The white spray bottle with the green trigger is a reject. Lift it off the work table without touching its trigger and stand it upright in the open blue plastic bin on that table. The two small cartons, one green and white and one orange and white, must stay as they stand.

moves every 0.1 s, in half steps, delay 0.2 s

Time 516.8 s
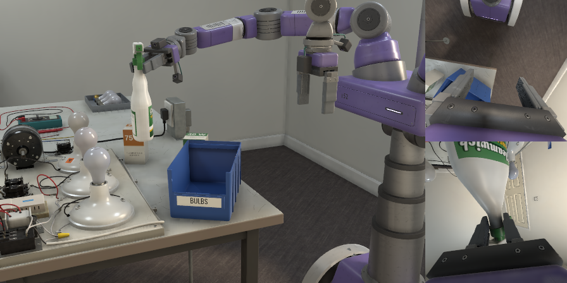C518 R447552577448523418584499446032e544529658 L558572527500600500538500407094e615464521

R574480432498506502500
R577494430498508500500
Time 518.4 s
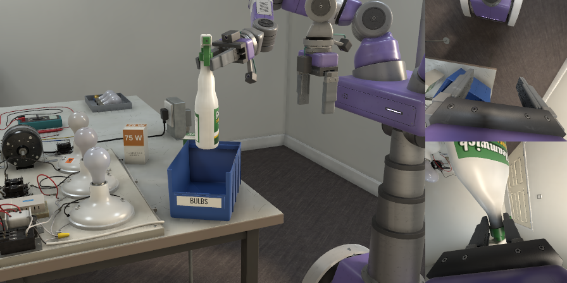C518 R493546533434522428574499432032e544505644 L558572527500600500538500407094e615464521

R500514500
R502532502
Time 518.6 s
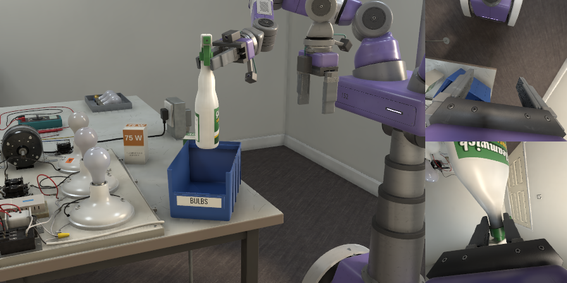C518 R493546533434522428574500433032e544505644 L558572527500600500538500407094e615464521

R500560502
R500582500
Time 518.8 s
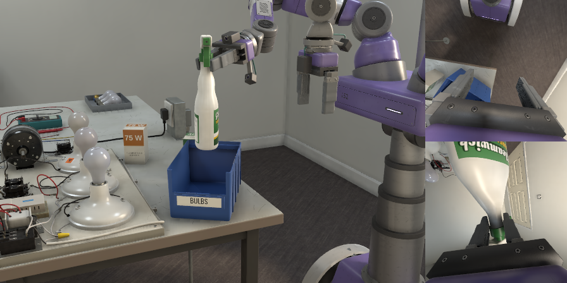C518 R493547533434522428574500433032e543506644 L558572527500600500538500407094e615464521

R500594502e485586495
R502590502e492582499
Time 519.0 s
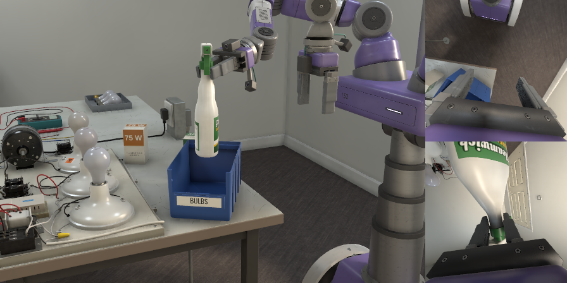C518 R493553533434521428574500433032e542512644 L558572527500600500538500407094e615464521

R504580502e496572496 Le502502500
R504568502e500562498
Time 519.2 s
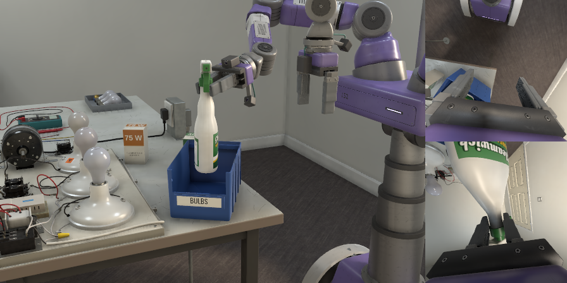C518 R493564533434521428574500432032e540521643 L558572527500600500538500407094e614463521

R502544500
R502542502
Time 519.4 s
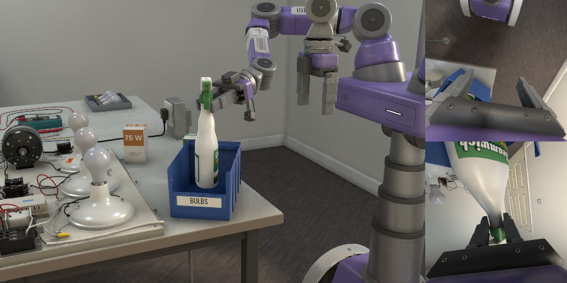C518 R493574533434522428574499432032e540529643 L559572527500600500538500407094e615464521

R502524502
R502512500
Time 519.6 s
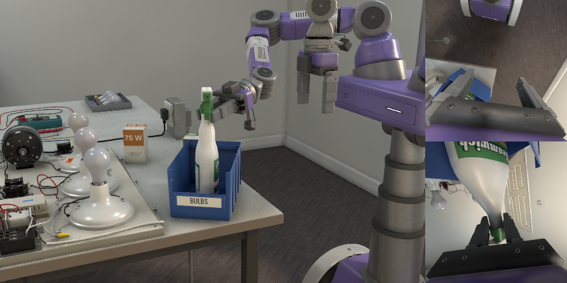C518 R493579533434522428574500433032e540535643 L558572527500600500538500407094e614463521

hold
hold
